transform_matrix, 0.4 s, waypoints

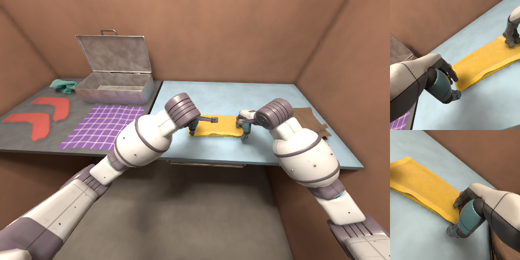R 663 -215 891, 0 0 -100, 100 4 0, 64, tips 21 16 153, 30 100 155, 6 100 154. L 632 37 935, 5 0 -100, -100 -3 -5, 28, tips 21 -34 153, 30 -82 154, 6 -83 155. Base. Head 3 49. Camera 208 4 1406, 66 3 -75, 5 -100 0
right matrix: -0.044 0.999 0.004 0.663 0.999 0.044 -0.003 -0.215 -0.003 0.004 -1.000 0.891; gripper: 0.064; thumb: 0.021 0.016 0.153; index: 0.030 0.100 0.155; middle: 0.006 0.100 0.154
left matrix: 0.032 -0.998 0.051 0.632 -0.999 -0.032 0.001 0.037 0.001 -0.051 -0.999 0.935; gripper: 0.028; thumb: 0.021 -0.034 0.153; index: 0.030 -0.082 0.154; middle: 0.006 -0.083 0.155
base: 0.000 0.000 0.000
head: 0.048 0.851

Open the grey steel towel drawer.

right matrix: -0.044 0.999 0.004 0.662 0.999 0.044 -0.003 -0.214 -0.003 0.004 -1.000 0.891; gripper: 0.075; thumb: 0.021 0.010 0.153; index: 0.030 0.106 0.155; middle: 0.006 0.106 0.154
left gripper: 0.029; thumb: 0.021 -0.033 0.153; middle: 0.006 -0.082 0.154
